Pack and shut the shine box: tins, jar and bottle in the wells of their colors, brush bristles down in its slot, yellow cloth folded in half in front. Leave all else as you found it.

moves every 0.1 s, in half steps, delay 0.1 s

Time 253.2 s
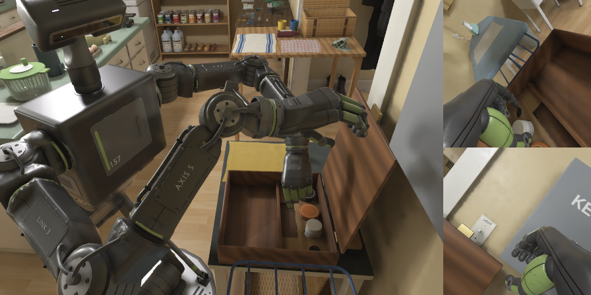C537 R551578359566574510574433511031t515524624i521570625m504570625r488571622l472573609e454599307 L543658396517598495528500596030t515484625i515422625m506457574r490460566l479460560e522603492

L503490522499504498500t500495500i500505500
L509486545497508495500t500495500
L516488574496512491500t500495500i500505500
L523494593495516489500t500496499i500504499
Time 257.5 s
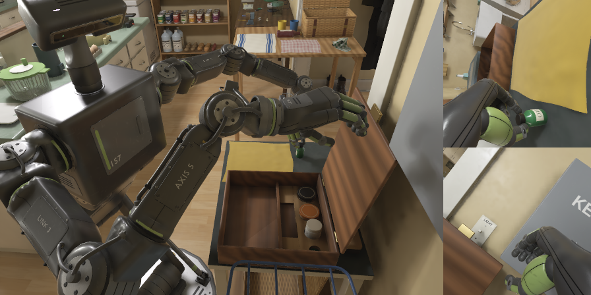C537 R551578360566574510574433512031t515524624i521570625m504570625r488571622l472573609e454599307 L567675481535587464572500569007t515470625i515438626m507457575r490460566l478461560e502601516

Lt500496499i501506498l501500499
Lt501490497i502511496m500500497r500500498l501500498
Lt501483494i502516493r500500497l501500497
Lt502481493i503517493m500500497r500500497
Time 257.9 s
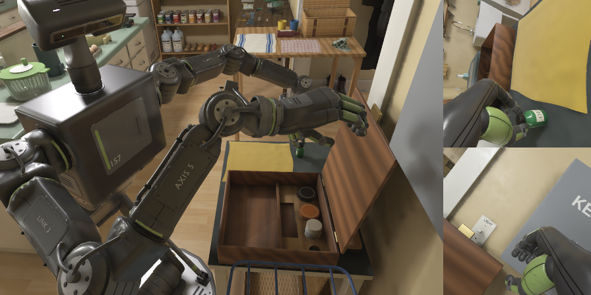C537 R551578360566574510574433512031t515524624i521570625m504570625r488571622l472573609e454599307 L567675481535587464572500569005t515469625i516441626m507457573r490460565l479461559e502601516

Li503518494m500500497r500500497l500500497
Lm500500497r500500497
Li503518493m500500497r500500497l500500498
Lt501483495i503519493m500500497r500500497l501499498
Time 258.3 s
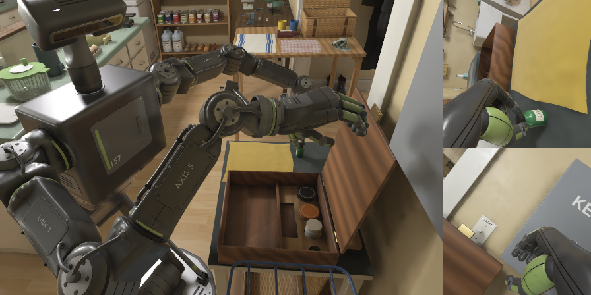C537 R551578360566574510574433512031t515524624i521570625m504570625r488571622l472573609e454599307 L567675481535587464572500569004t516468624i515440626m507456569r490460561l479461555e502601516

hold
L498494497m500500497r500499497l500499498
L497474492
L496454483t501482494m500500497r500499498l500500498
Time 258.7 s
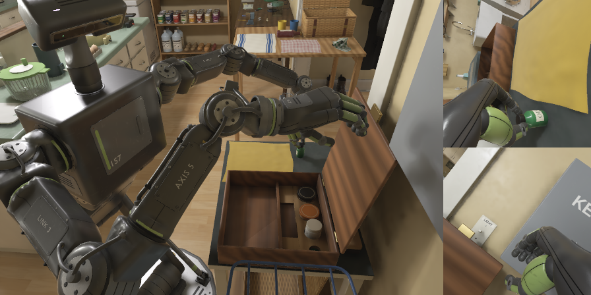C537 R551578360566574510574433512031t515524624i521570625m504570625r488571622l472573609e454599307 L567674481535587464572500569005t516468624i516441626m507456566r490459558l479459553e502601516

L491442455
L488442429m500499498r500499499l500499499
L488446411
L487450407
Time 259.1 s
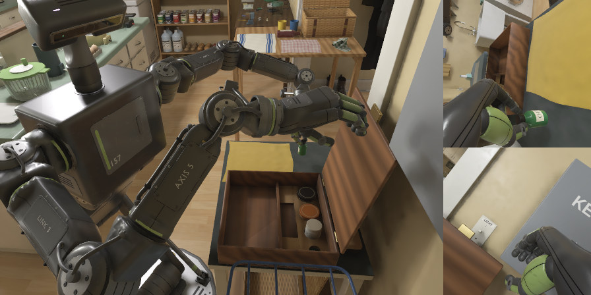C537 R551578360566574510574433512031t515524624i521570625m504570625r488571622l472573609e454599307 L566663469535587464572499569005t515468624i516441626m507456563r490458557l478459551e500598518

L489454406r499499499
L489458406
L488462404498500501500
L486468401
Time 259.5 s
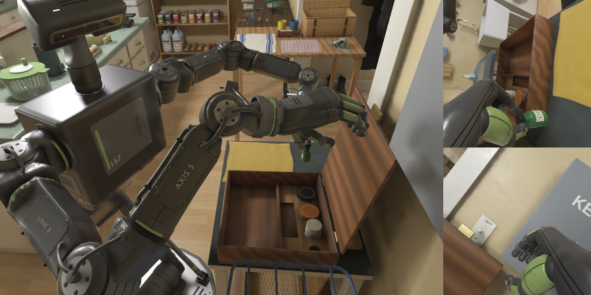C537 R551578360566575510574433512031t515524624i521570625m504570625r488571622l472573609e454599307 L564654449535587464572499569005t515468624i516441626m507455563r490458556l478458551e502598517

L486478398e535502469
L486490398e536502464
L488498397e538512457
L486504398
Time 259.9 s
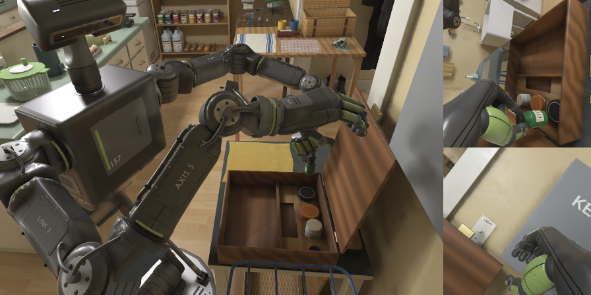C537 R551578360566574510574433512031t515524624i521570625m504570625r488571622l472573609e454599307 L561651426535587464572500570005t515468624i516441626m507455563r489458556l478458551e509599510

L487506400500498500500
L486506398
L486508398
L486510398e537508431
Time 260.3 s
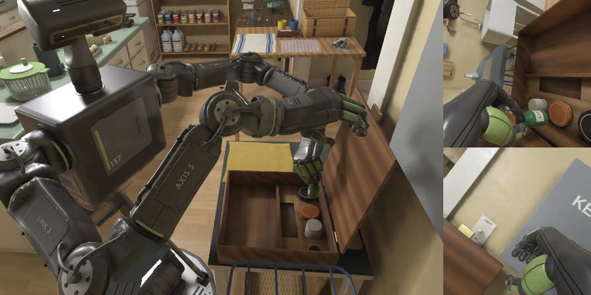C537 R551578360566575510574433512031t515524624i521570625m504570625r488571622l472573609e454599307 L559653404535587465571500570005t515468624i516441626m507455563r489458556l478458551e518603498

L487512400
L487516403
L487530407
L488540419
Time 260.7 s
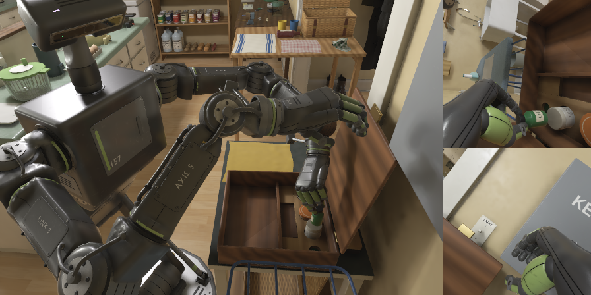C537 R551578360566574510574433511031t515524624i521570625m504570625r488571622l472573609e454599307 L557657382535587465571500570005t515468624i516441626m507455563r489458556l478458551e525605483

L490542446
L493536476
L497520492e501506487
hold
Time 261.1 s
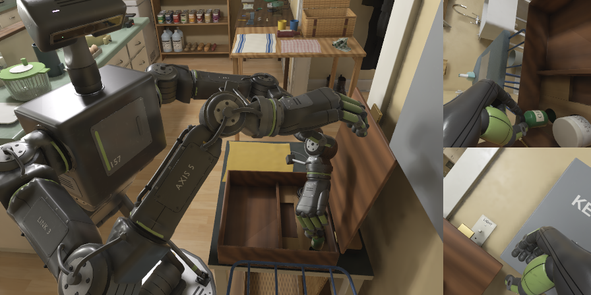C537 R551578359566574510574433511031t515524624i521570625m504570625r488571622l472573609e454599307 L555666372535587465571500570005t515468624i516441626m507455563r489458556l478458551e527610472

L498496501
hold
L497498499
hold
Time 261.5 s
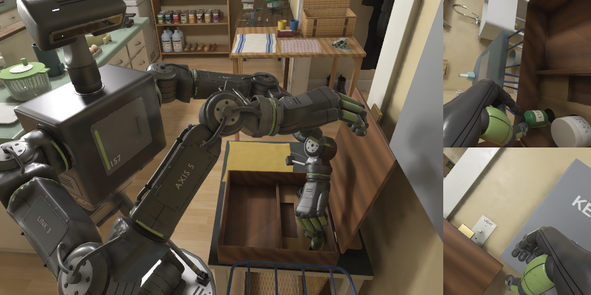C537 R551578360566574510574433512031t515524624i521570625m504570625r488571622l472573609e454599307 L556666372535587464571500570005t515468624i516441626m507455563r489458556l478458551e528610472

L496490498
L494480499497500499500
L494486499
L496510501
L494522499
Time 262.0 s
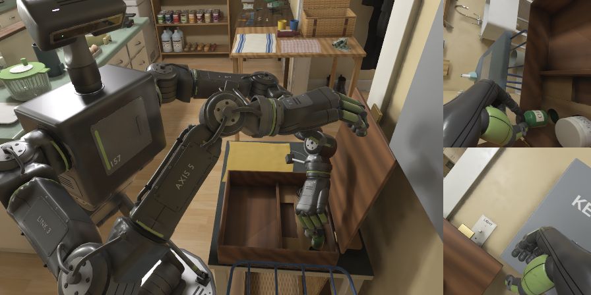C537 R551578360566574510574433512031t515524624i521570625m504570625r488571622l472573609e454599307 L555664372535586463571501570005t515468624i516441626m507455563r489458556l478458551e527609472

L497512499
hold
hold
hold
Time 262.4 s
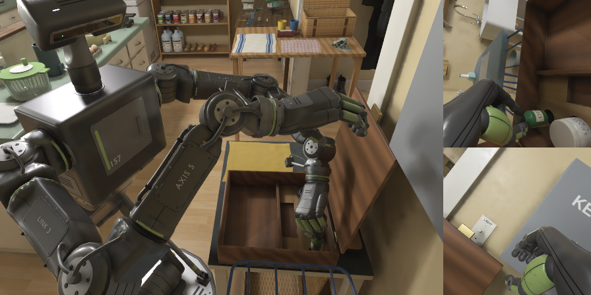C537 R551578360566574510574433512031t515524624i521570625m504570625r488571622l472573609e454599307 L555667372535586463571501570005t515468624i516441626m507455563r489458556l478458551e527611472

L497500499
L497504499
L496508501
L496508501
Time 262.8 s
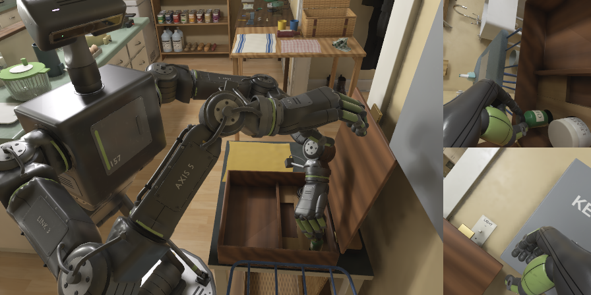C537 R551578360566574510574433512031t515524624i521570625m504570625r488571622l472573609e454599307 L555668372535586463571501570005t515468624i516441626m507455563r489458556l478458551e527611472

L497508499
L497506499
L497506499
L497506499
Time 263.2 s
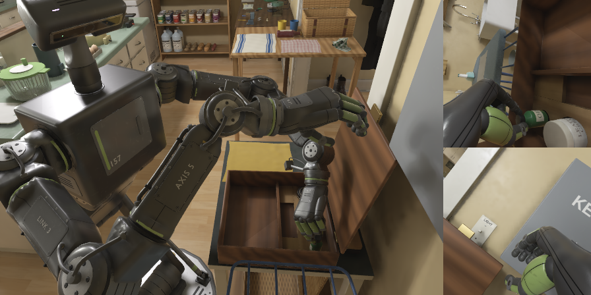C537 R551578360566574510574433512031t515524624i521570625m504570625r488571622l472573609e454599307 L555670372535586463571501570005t515468624i516441626m507455563r489458556l478458551e527613472

L497506499
L497506499
L497506499
L497504499
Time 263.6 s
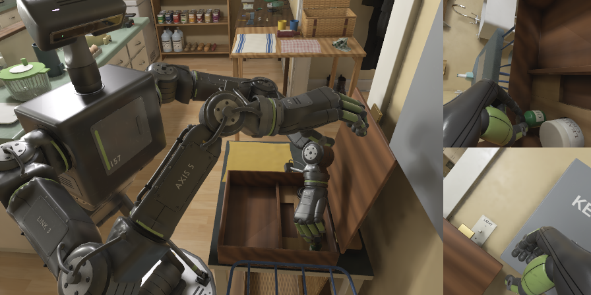C537 R551578360566574510574433512031t515524624i521570625m504570625r488571622l472573609e454599307 L555672372535586463571501570005t515468624i516441626m507455563r489458556l478458551e527614471

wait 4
L497498499
L497500499
hold
hold
Lt501489497i502511496
Lt500498500i500502500
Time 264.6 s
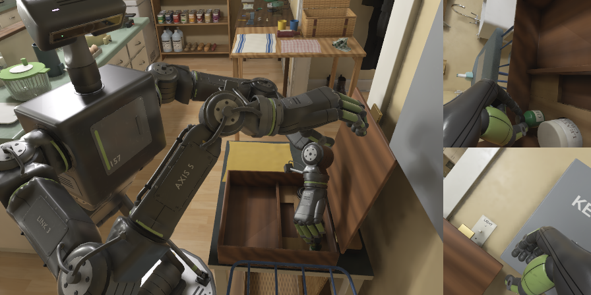C537 R551578360566574510574433512031t515524624i521570625m504570625r488571622l472573609e454599307 L555673372535586463571501570005t515468624i516441626m507455563r489458556l478458551e527614471

Lt500502500i500498500
Lt500504500i499496500
Lt500507499i499491499m500500502r500501501l500501501
Lt500510500i499489499m500500504r501503503l500500503
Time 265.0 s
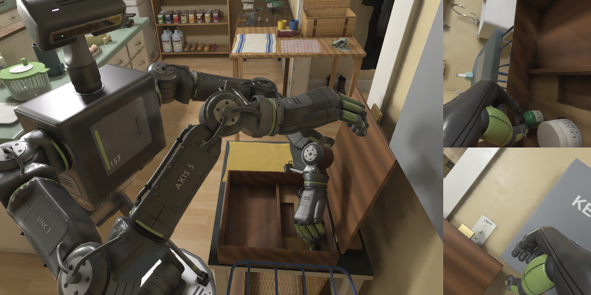C537 R551578360566574510574433512031t515524624i521570625m504570625r488571622l472573609e454599307 L555673372535586463571501570009t515471625i515438626m507455563r489458556l478458551e527614471

Lt500505500i500493499m500501504r500501506l500501504
Lm500503505r500501505l501503504
R502496506500498500500 L497488502m499501507l501502504
R513492523500496500500 L497468507t500499500r500500502l501501504
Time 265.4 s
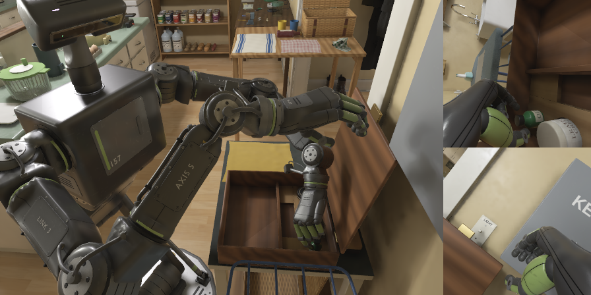C537 R551578360566574510574433512031t515524624i521570625m504570625r488571622l472573609e454599307 L555673372535586463571501570020t515478624i515429625m507457568r490460561l478460555e527614471

R528490544500492500500 L503454525501496502500r500500502
R544494564500488500500 L509460559502492503500m500499502r500500502e496470547
R555500574500484500500 L514472587503490505500r500500502
R560502578501484497500 L514482599502490506500r500500502
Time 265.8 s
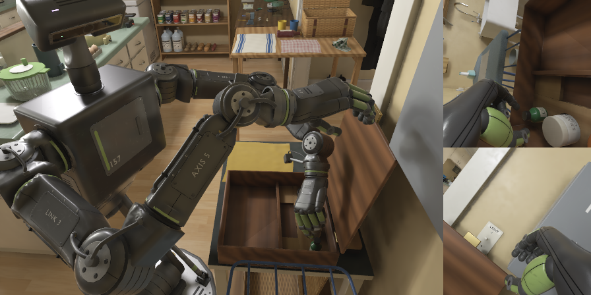C537 R557577368565575514573434516031t515524624i521570625m504570625r488571622l472573609e460597314 L556666379535587465569501572020t515477624i515428625m506457573r490460564l479461559e526610478

R561506575501484497500 L516486601502490506500
R560510570502484499500 L516490601503488505500
R559510561502486499500 L514490599503488505500
R549512551502488499500e517438549 L514490599503490505500e468480556
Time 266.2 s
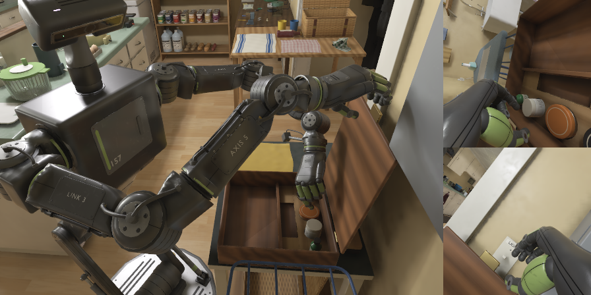C537 R571579385563575522570434525031t515524624i521570625m504570625r488571622l472573609e469594329 L560663401534589470563502578020t515477624i515428625m506456574r490460566l479461559e520607494

R539516539499490498500e507432534 L516490601505490507500
R525514519501494497500e506464530 L516490598505488507500
R515518514e505494525 L516492598503488505500
L520494600503488505500
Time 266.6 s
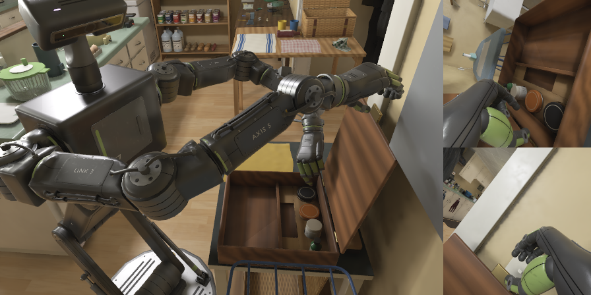C537 R581583395561575527568433530031t515524624i521570625m504570625r488571622l472573609e471584337 L564662423532591475556503583020t515477624i515428625m506456574r490460566l479461559e513603506

R496508501 L522494599503488505500
R490528500e499500491 L524496595503488505500
R480542499500498500500e490490475 L523502586503490505500
R460534501498496501500e486494461 L517508564503492505500
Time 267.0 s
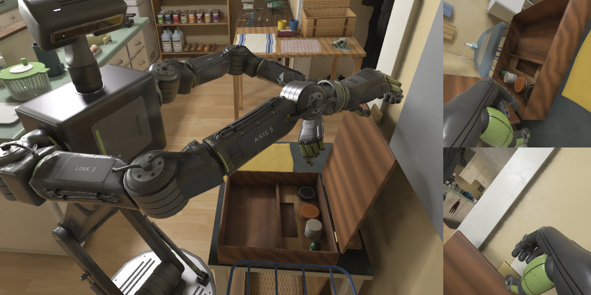C537 R581587396561574527568433530031t515524624i521570625m504570625r488571622l472573609e471584337 L569661445531593479548503588020t515477624i515428625m506456574r490460566l479461559e506600513

R433520505498496504500e478506447 L512508538
R406514508497494507500e472508437 L504502517
R391514511497492509500i500494499m500496499
R388520514497490509500i500492499m500494499 L499498498500498500500
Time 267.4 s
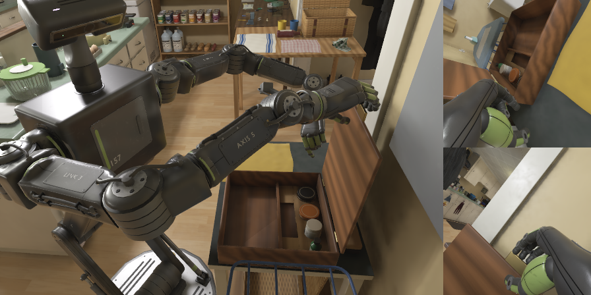C537 R568590396560574529567433533037t515524624i521576626m504575626r488571622l472573609e466583325 L572663455530594482545503589020t515477624i515428625m506456574r490460566l479461559e506600513

R391528514495490511500i500491499
R393538513494490509500i500491499m501494499 L500500500
R397550512492492510500i500491499
R401560512493492512500
